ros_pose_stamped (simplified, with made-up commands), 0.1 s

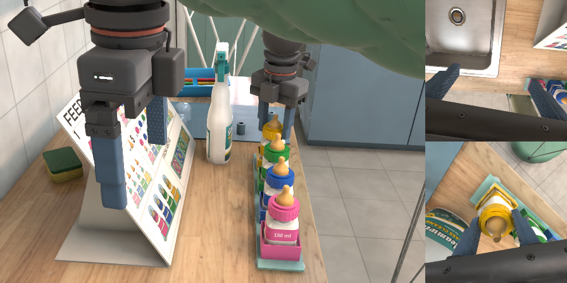R 520 26 1011, 0 0 -100, -88 47 0, 49. L 633 526 1207, 0 0 -100, 0 -100 0, 110. Base. Camera 492 874 1430, 17 -86 -48, -98 -20 2
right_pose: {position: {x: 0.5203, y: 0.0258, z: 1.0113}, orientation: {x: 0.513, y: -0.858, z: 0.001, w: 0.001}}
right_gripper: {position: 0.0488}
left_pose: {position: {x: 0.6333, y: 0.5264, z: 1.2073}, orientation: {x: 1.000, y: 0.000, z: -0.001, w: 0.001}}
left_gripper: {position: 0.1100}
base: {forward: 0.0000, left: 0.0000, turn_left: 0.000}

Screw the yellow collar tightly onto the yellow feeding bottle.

right_pose: {position: {x: 0.5210, y: 0.0259, z: 1.0111}, orientation: {x: 0.527, y: -0.850, z: 0.001, w: 0.001}}
right_gripper: {position: 0.0403}
left_pose: {position: {x: 0.6331, y: 0.5266, z: 1.2074}, orientation: {x: 1.000, y: 0.000, z: -0.001, w: 0.001}}
